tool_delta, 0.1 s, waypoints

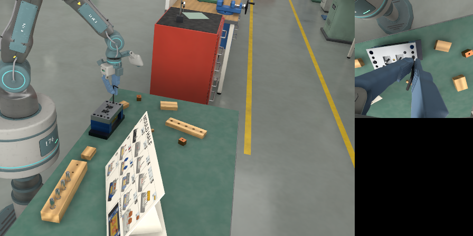R -216 770 1400, 0 100 -1, 65 1 76, 4. Base. Camera 924, 6 53 84, 99 -11 0

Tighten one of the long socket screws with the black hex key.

R499501501499500530496 B500500500
